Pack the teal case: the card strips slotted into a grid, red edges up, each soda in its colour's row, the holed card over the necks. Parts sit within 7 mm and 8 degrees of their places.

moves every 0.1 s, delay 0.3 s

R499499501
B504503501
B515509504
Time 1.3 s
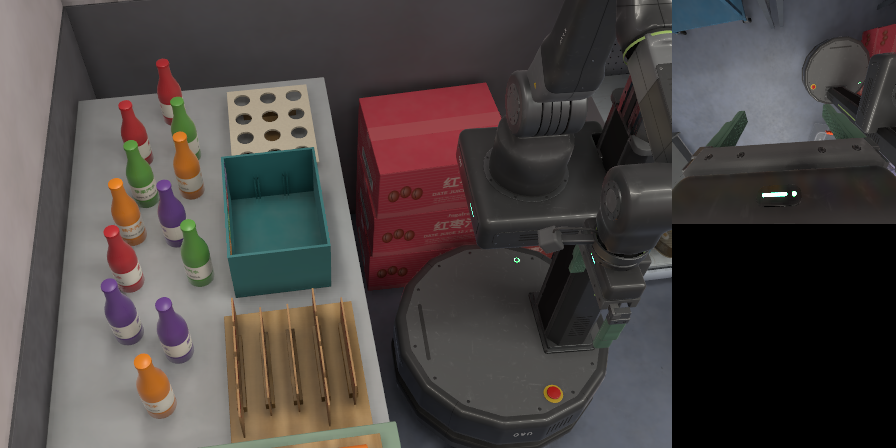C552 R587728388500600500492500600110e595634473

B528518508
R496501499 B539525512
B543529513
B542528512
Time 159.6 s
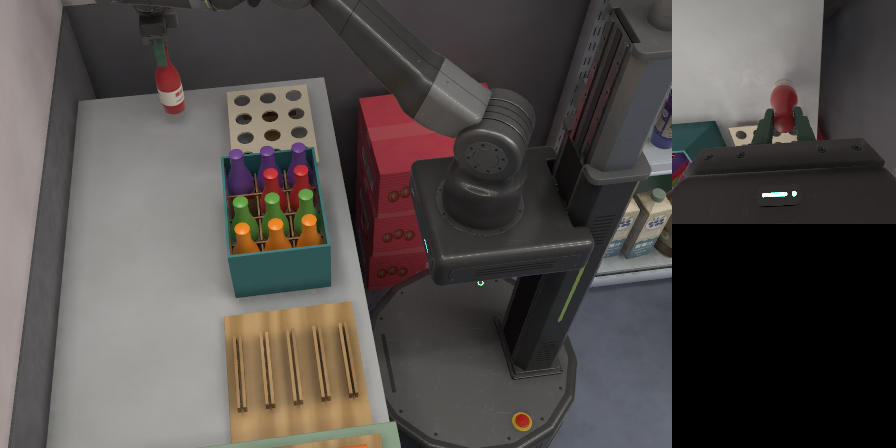C552 R412761558499600500487500599027e489672510

R526475456
R526477455
R526478455
R526478456
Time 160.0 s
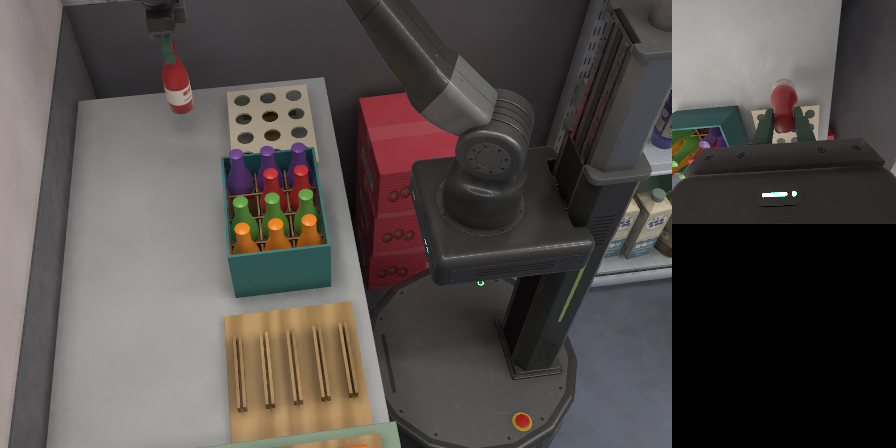C552 R421748541499600501487499599027e501657499

R526478456
R526479456
R526478455
R526478455
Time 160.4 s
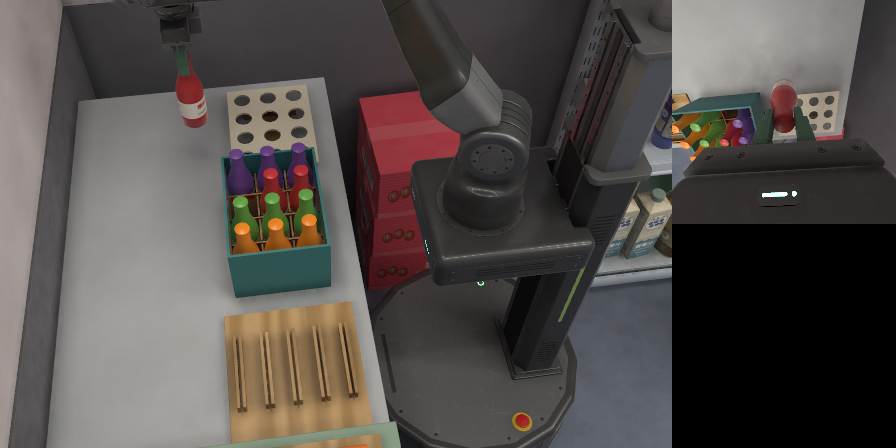C552 R432740522499600501487499599027e515646489

R526479455
R526481456
R526490456
R524503459
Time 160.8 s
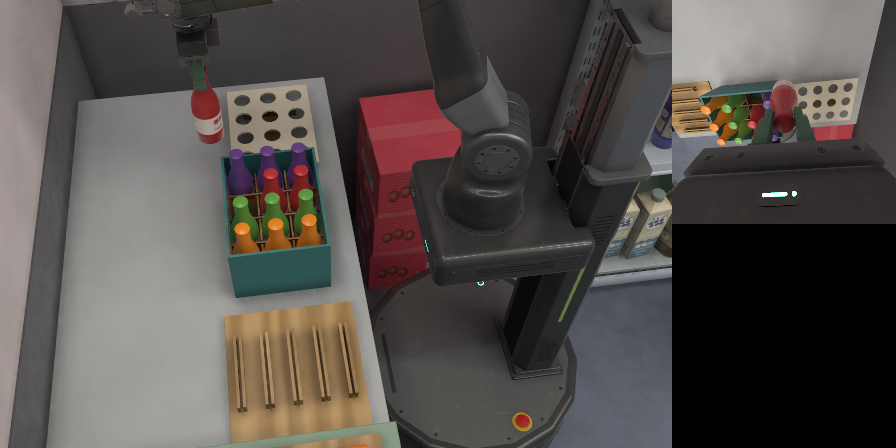C552 R443731502499600501487499599027e529638481

R517519470
R510529484
R504527494
R502518499
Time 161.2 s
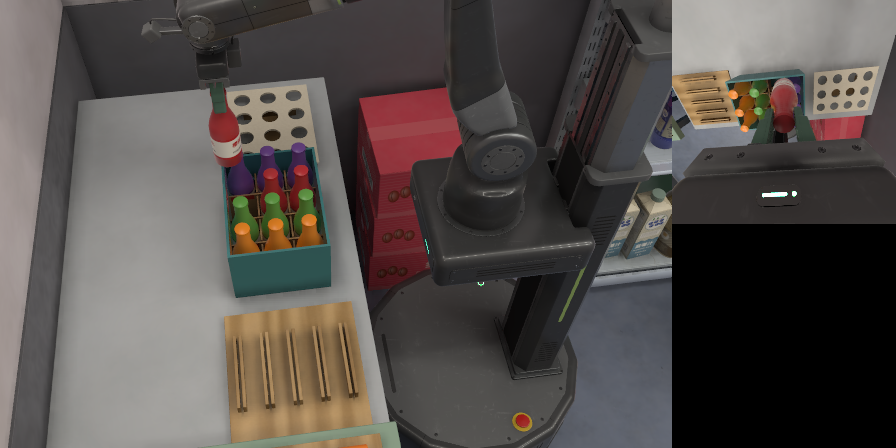C552 R453730484499600501487499599027e538635476

R501508500
hold
hold
hold
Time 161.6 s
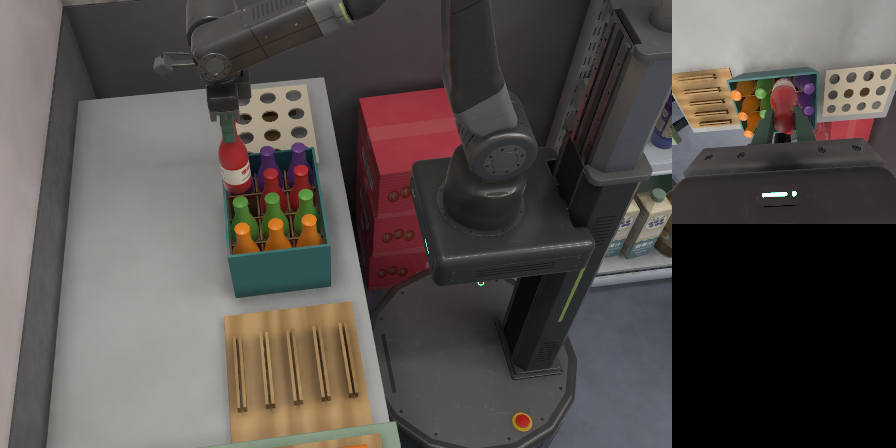C552 R454741482500600500487500599027e535636475

hold
hold
hold
R501498501
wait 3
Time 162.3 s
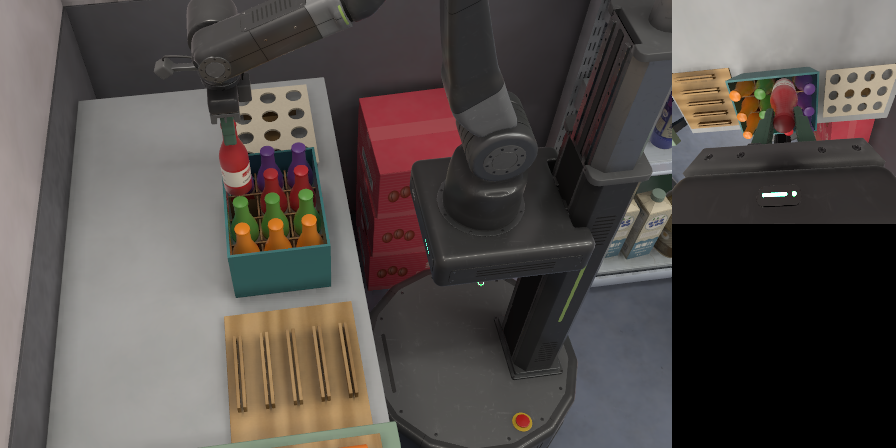C552 R454741482500600500487500599027e535636475

R502509501
R503521501500499499500
R502528500
R501530500
R501528500
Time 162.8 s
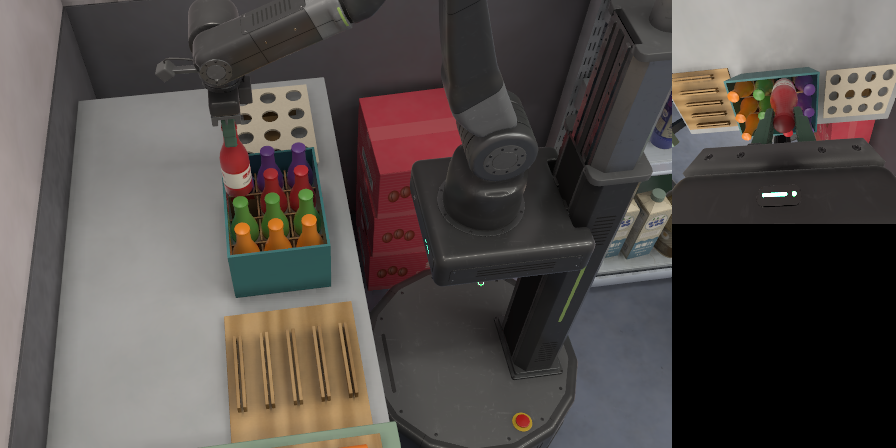C552 R455745482500600500486500599027e533637475

R502527500
R502528500
R502531500
R501531500
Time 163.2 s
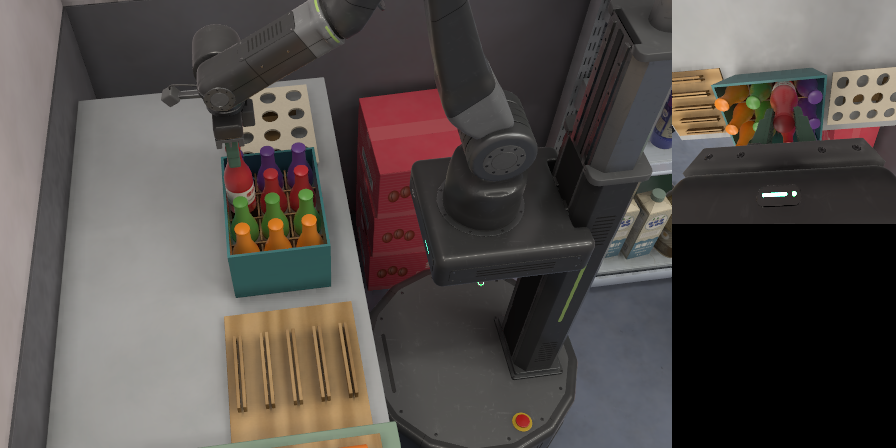C552 R455759482500600500486500599027e525640474

R501527500
R501519500
R502513500500500500519
R502507500
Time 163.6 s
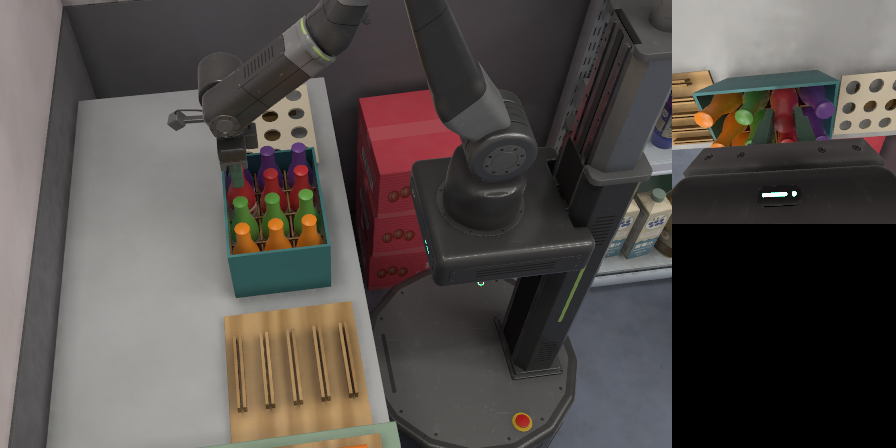C552 R455772482501600500486500599027e516645473

hold
hold
hold
hold
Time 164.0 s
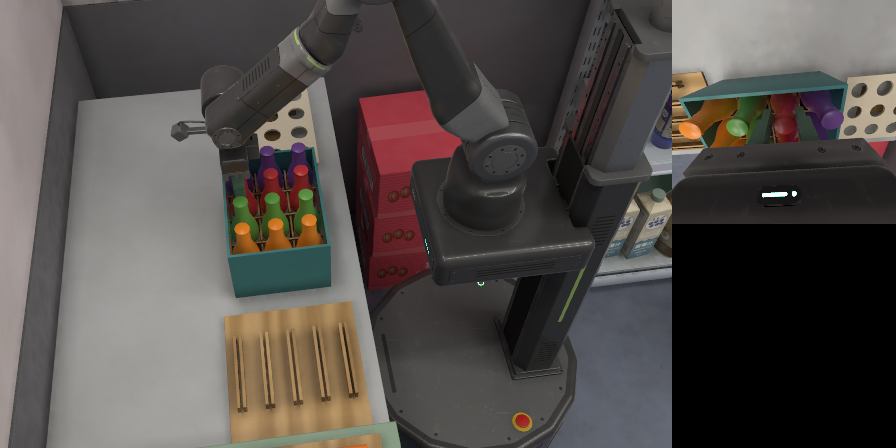C552 R455776482500600500486500599046e513646473

R501487501
R502474501
R509462503
R518458506
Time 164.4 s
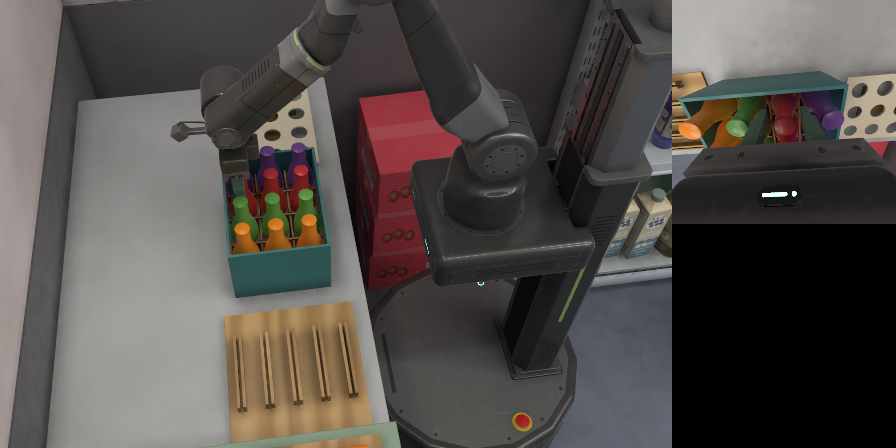C552 R455774482501600500486500599046e514645473

R531464510499500501500
R541474514
R542483515
R538489513
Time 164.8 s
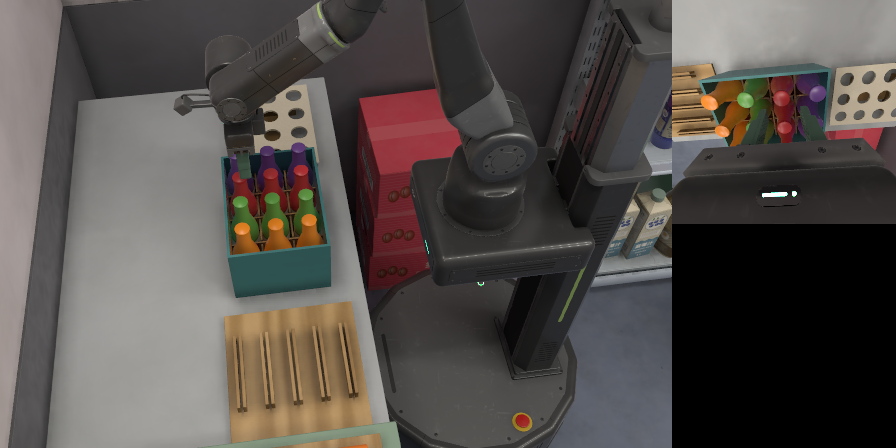C552 R462758485500600500486500599046e531638476

R528493509
R519495506
R509498503
R503499501
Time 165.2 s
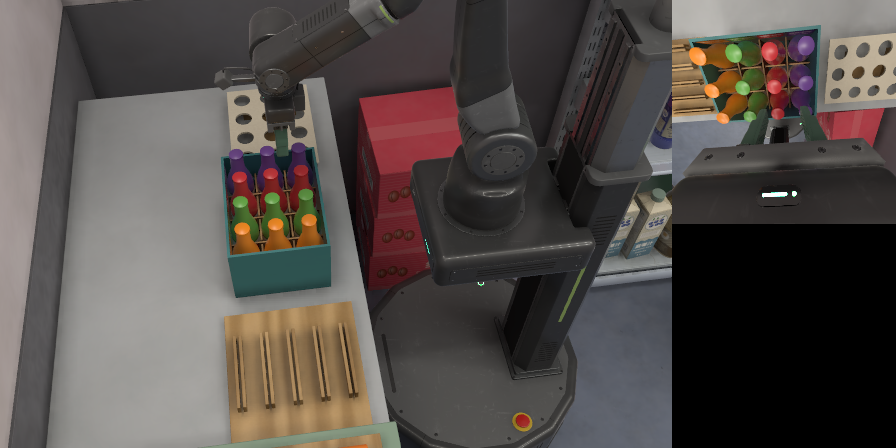C552 R478753490499600499486501599046e547633478

hold
hold
hold
hold
